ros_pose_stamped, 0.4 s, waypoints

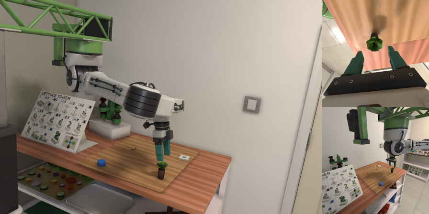R 512 -308 122, 0 -17 -99, 100 0 0, 66. Base. Camera -458 -707 570, 89 40 -21, 43 -90 10
pose: {position: {x: 0.5125, y: -0.3082, z: 0.1218}, orientation: {x: 0.705, y: 0.704, z: -0.061, w: 0.061}}
gripper: {position: 0.0657}
base: {forward: 0.0000, left: 0.0000, turn_left: 0.000}

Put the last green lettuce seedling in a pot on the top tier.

pose: {position: {x: 0.5121, y: -0.3074, z: 0.0871}, orientation: {x: 0.705, y: 0.704, z: -0.061, w: 0.061}}
gripper: {position: 0.0617}
base: {forward: 0.0001, left: 0.0000, turn_left: 0.000}
